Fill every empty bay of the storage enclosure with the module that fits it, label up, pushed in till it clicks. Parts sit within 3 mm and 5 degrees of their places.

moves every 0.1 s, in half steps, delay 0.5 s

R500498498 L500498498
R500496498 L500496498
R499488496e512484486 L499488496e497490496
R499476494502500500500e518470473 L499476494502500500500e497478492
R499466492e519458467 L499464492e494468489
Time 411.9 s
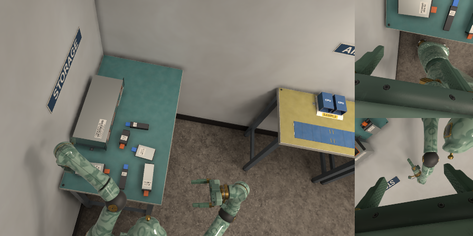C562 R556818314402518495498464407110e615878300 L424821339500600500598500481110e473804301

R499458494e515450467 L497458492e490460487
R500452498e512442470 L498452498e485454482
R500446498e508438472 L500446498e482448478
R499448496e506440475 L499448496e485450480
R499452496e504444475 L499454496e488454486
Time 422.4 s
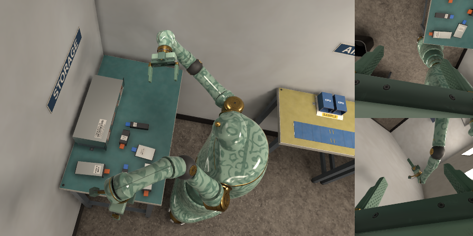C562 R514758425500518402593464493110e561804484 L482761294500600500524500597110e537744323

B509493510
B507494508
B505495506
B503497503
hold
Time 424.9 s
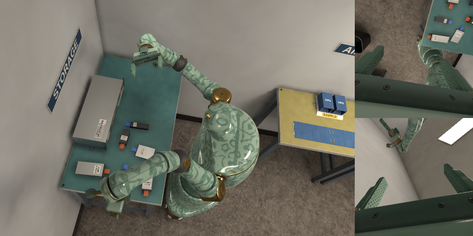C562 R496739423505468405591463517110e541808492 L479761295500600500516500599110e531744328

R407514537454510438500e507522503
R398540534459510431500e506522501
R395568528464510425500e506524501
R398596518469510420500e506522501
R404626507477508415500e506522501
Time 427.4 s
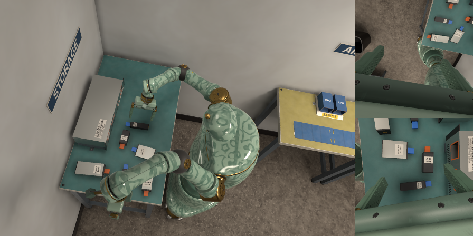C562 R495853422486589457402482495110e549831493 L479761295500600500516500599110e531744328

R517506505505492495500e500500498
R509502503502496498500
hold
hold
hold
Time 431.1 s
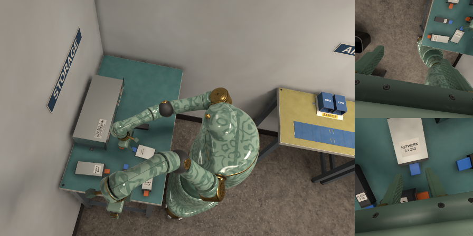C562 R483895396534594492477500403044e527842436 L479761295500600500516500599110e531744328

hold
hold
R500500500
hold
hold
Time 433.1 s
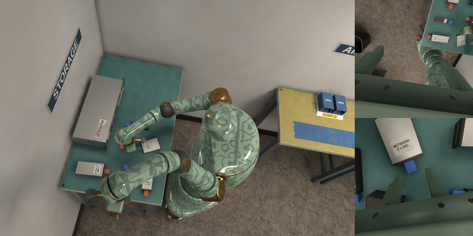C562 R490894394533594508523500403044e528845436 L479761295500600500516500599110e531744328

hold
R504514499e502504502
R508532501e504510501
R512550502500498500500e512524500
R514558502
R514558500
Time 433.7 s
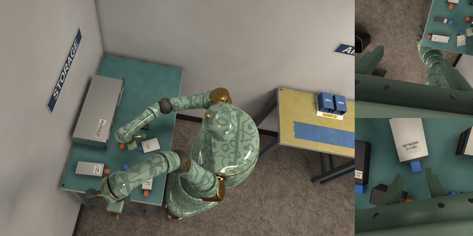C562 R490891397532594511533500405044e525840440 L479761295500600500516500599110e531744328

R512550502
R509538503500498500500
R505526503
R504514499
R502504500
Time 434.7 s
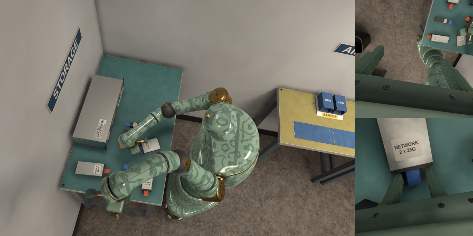C562 R494909397533594511534499406044e531849438 L479761295500600500516500599110e531744328

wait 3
R500498502500500500460
R500498502500500500460
R502498500500500500460
R502498500500500500490
R502494500500504500490
R500484502500512500490
R501476506500520500500
R501476508500530500500
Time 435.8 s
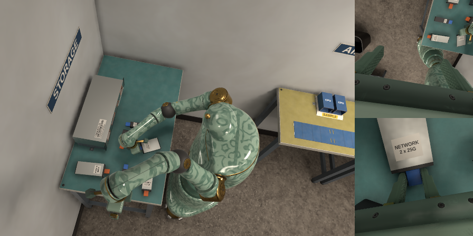C562 R493909397532594511534499406025e531849438 L479761295500600500516500599110e531744328

R501478508500536500500
R501480506500538498500
R501482508500540498500
R501484506500540500500
R501484508500540500500
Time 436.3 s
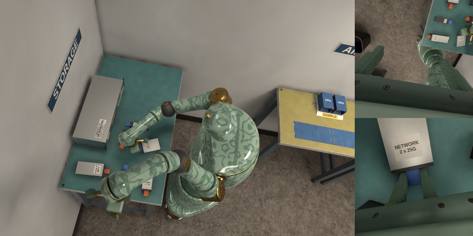C562 R494906398533594508526499404025e530848440 L479761295500600500516500599110e531744328

R501486508500540500500
R501486508498540500500
R502486510498540500500
R500486512500540500500
R500486510500540500500
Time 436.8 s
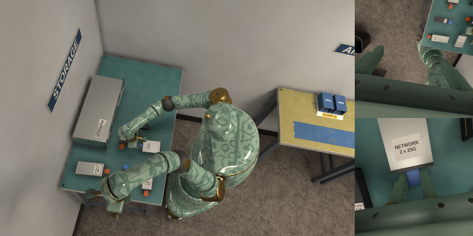C562 R494902400534594497492499400025e530847448 L479761295500600500516500599110e531744328

R500486510500540498500
R500486510500538498500
R500486512500538500500
R500486512500540500500
R500486512498540500500
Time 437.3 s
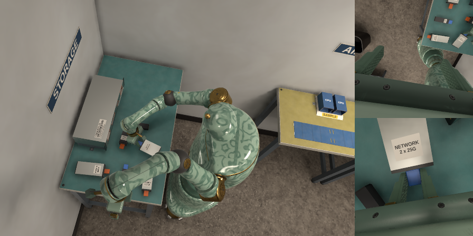C562 R494898402530594484456499410025e532846458 L479761295500600500516500599110e531744328

R498488512498540498500e518506528
R498488514500540498500
R498488512500540500500
R500486512500538500500
R500488514498538500500
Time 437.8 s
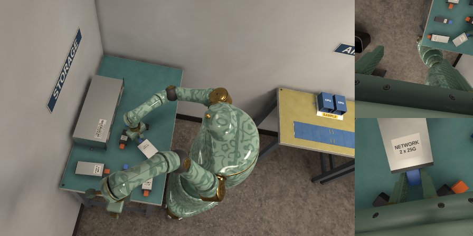C562 R493895405523594475427499431025e536846466 L479761295500600500516500599110e531744328

R498488514498540500500
R498488514500540500500
R498488514500540500500
R498490514500538500500
R498490514498538500500
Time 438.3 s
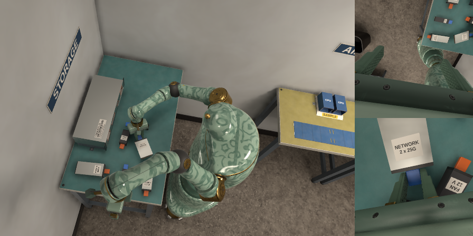C562 R492892408512594468407499462025e540846473 L479761295500600500516500599110e531744328

R498490514498540500500
R498490514498540500500
R498490516500540500500
R498490514500540500500e514502512
R498492514500540500500
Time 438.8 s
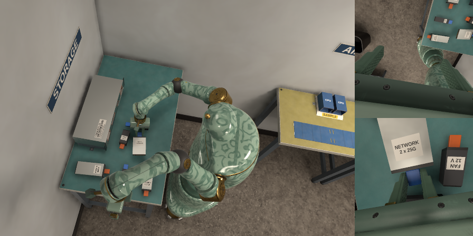C562 R492889412500594466400499498025e544845480 L479761295500600500516500599110e531744328

R498492514498538500500
R498492514498538500500
R498492514500540500500
R498492514500540500500
R498492514500540500500
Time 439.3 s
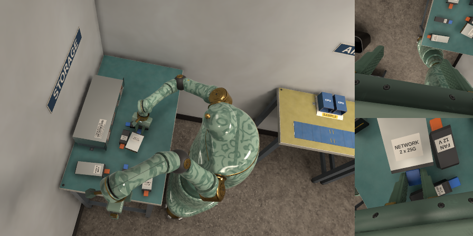C562 R491887416488594468406499534025e548845485 L479761295500600500516500599110e531744328

R498494514498540500500
R498494512498540502500
R500494512500540502500
R500494512500540500500
R498494512500540500500
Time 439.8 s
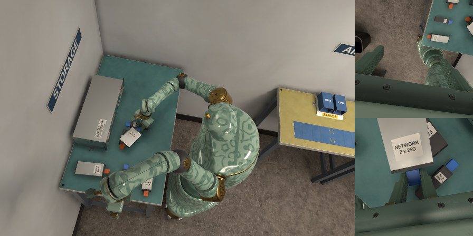C562 R490886420478594474424500565025e551844487 L479761295500600500516500599110e531744328

R498494512498538500500
R498496512500538502500
R498496512500540502500
R500496510500540500500
R500494510498540500500
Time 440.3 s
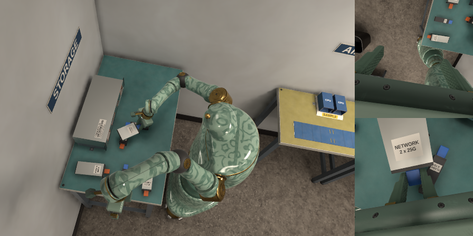C562 R490884424470594484453500588025e551843488 L479761295500600500516500599110e531744328

R498496512498538502500
R496496511500532502500
R491496509500522500500
R491496507500514500500
hold
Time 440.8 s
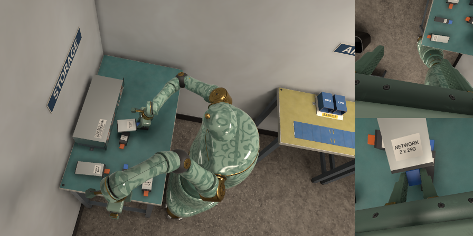C562 R489884427466594496487500599025e549842488 L479761295500600500516500599110e531744328

hold
hold
hold
R492510501498500500500
R481520505
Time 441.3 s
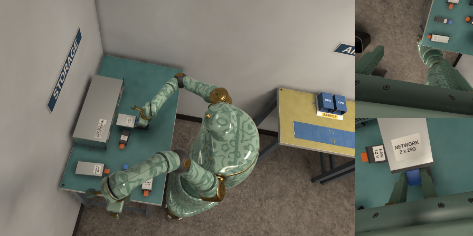C562 R487883430466594504512500599025e547841486 L479761295500600500516500599110e531744328

R475518506498500500500
R475506506498498502500
R476500504
R474498504500500502500
R456498505
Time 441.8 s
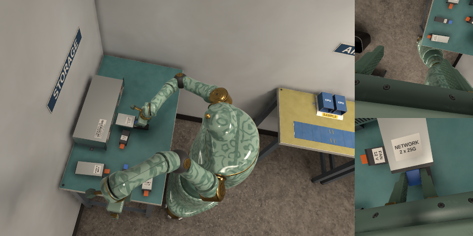C562 R486885430466594504513501599025e547842486 L479761295500600500516500599110e531744328

R438496508
R425496510
R421496510
R425496510
R434496508
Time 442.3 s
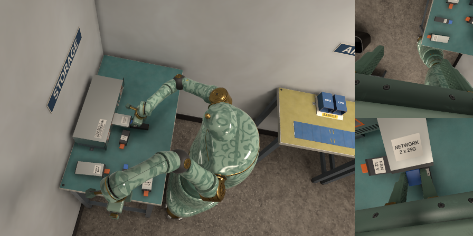C562 R479887431466594503512502599025e546843484 L479761295500600500516500599110e531744328

R449496508
R458498506
R457500507
R455504507
R478502503
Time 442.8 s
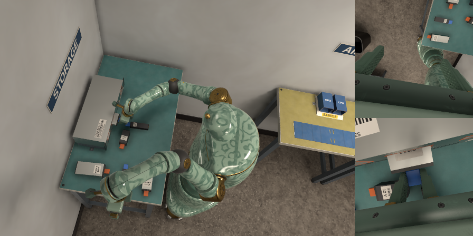C562 R459887434467594503512501599026e538841475 L479761295500600500516500599110e531744328

R496498503
R498498500
R498498500
hold
hold
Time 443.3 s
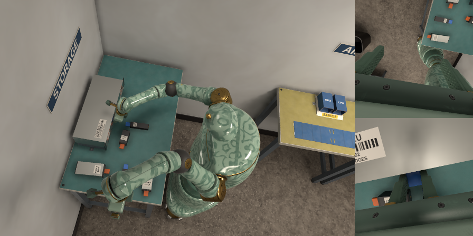C562 R453887435468595503512501599026e533839469 L480761295500600500516500599110e531744328

R500496500
R504496499
hold
hold
hold
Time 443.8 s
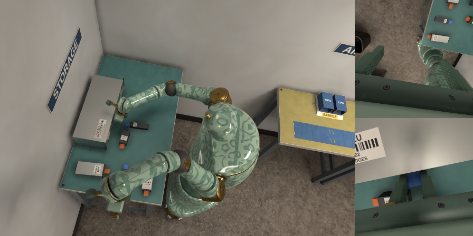C562 R453887435467594503512501599025e533839469 L480761295500600500516500599110e531744328

R504496499500500502523
hold
R504498499
hold
R504492499
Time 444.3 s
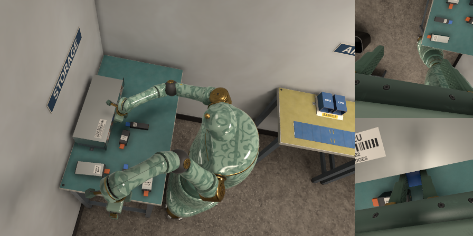C562 R453887435466594503512501599025e534839470 L479761295500600500516500599110e531744328

R510474498
R516462496500496500500
R519460491500492500500
R518468483500486502500
R514478472501476504500
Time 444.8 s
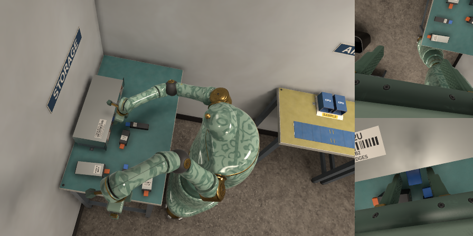C562 R453886434466594503512501599048e534839470 L479761295500600500516500599110e531744328

R514488461501466506500
R514494457499462506500
R513500455499462508497
R515502451499462508500
R516504447499462506500
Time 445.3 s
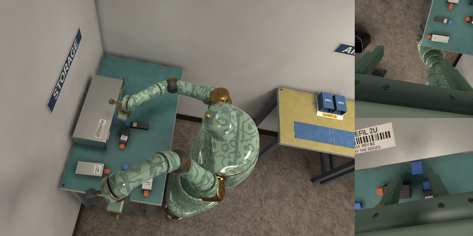C562 R457878432464593500505501600048e535837474 L479761295500600500516500599110e531744328

R515506443497462507500
R517508441497462507500
R517510441497462507500
R519510438495462507500
R519512438495462507500
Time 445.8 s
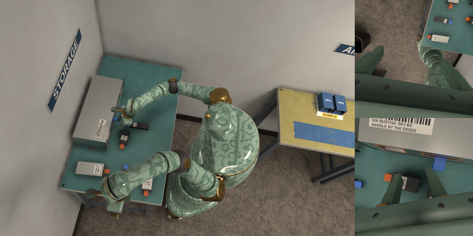C562 R461877420460591487471501596045e536840474 L479761295500600500516500599110e531744328

R519514438495462505497
R519514440495460505500
R519516442495462505500
R519516442495462505500
R518516445495462505500
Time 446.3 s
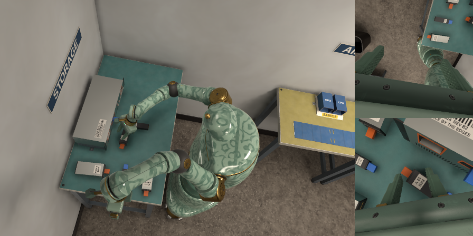C562 R465880405462588471440501580045e537844471 L479761295500600500516500599110e531744328

R518516447493462505500
R519516451492462503500
R517516455492462503500
R516516459494462503500
R514518461494464503500
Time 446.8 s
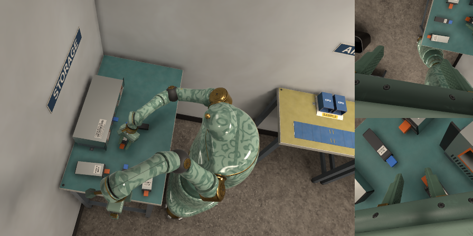C562 R470884389471584455416500555042e536847466 L479761295500600500516500599110e531744328

R513518466494470501500
R510520474496478501500
R507516483498486500500
R503508491
hold
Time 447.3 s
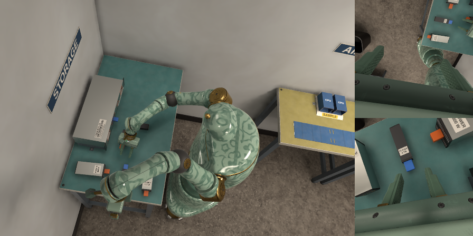C562 R474888377486580442403500524042e535850458 L479761295500600500516500599110e531744328

hold
hold
R501514496
R500528490498500500500
R499544482
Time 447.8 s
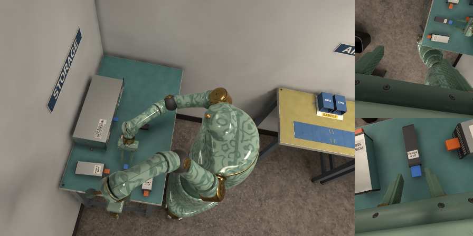C562 R475892372494579439400500509042e534851452 L479761295500600500516500599110e531744328

R497550480498502500500
R499548482
R500540484
R498530488500500500500
R499524492
hold
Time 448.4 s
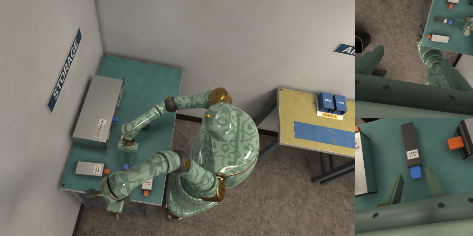C562 R475897370494578438400500509042e535853449 L479761295500600500516500599110e531744328

hold
R500498500
hold
R502500500500500500460
R502500500500500500460
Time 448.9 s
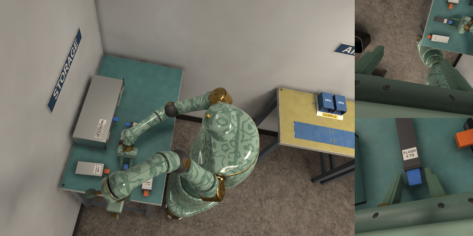C562 R475908366494578438401501510042e536856443 L479761295500600500516500599110e531744328

R500500502500500500472
hold
R500496502
R505482507500504500500
R510468513500510500500
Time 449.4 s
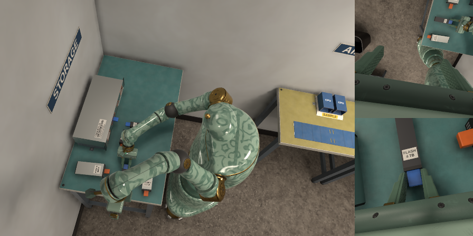C562 R475908366494578438401500510025e536856442 L479761295500600500516500599110e531744328

R520460527500520500500
R528460540498530500500
R534466549498534500500
R535472553498536500500
R534474560500538500500e549516565
R533476568500538500500
